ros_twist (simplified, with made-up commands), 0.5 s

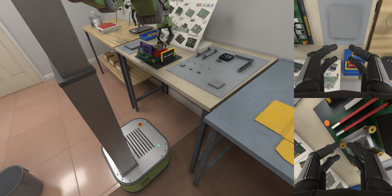R 458 114 873, 0 0 -100, -85 53 0, 20, tips 19 -18 147, 18 18 147, -18 17 147, -18 -17 146. L 460 398 952, 0 0 -100, 4 100 0, 28, tips 18 22 146, 18 -22 147, -18 -23 147, -18 22 146. Base. Camera -132 -549 1193, 37 65 -66, 80 -59 -13

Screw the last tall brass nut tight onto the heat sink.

right_twist: {linear: {x: -0.037, y: -0.003, z: 0.001}, angular: {x: 0.00, y: 0.00, z: 2.22}}
right_gripper: {position: 0.020}
right_thumb: {thumb_x: 0.000, thumb_y: 0.000, thumb_z: 0.000}
right_index: {index_x: 0.000, index_y: 0.000, index_z: 0.000}
right_middle: {middle_x: 0.000, middle_y: 0.000, middle_z: 0.000}
right_ring: {ring_x: 0.000, ring_y: 0.000, ring_z: 0.000}
left_twist: {linear: {x: 0.000, y: 0.000, z: 0.000}, angular: {x: 0.00, y: 0.00, z: 0.00}}
left_gripper: {position: 0.028}
left_thumb: {thumb_x: 0.000, thumb_y: 0.000, thumb_z: 0.000}
left_index: {index_x: 0.000, index_y: 0.000, index_z: 0.000}
left_middle: {middle_x: 0.000, middle_y: 0.000, middle_z: 0.000}
left_ring: {ring_x: 0.000, ring_y: 0.000, ring_z: 0.000}
cmd_vel: {linear: {x: 0.000, y: 0.000}, angular: {z: 0.000}}
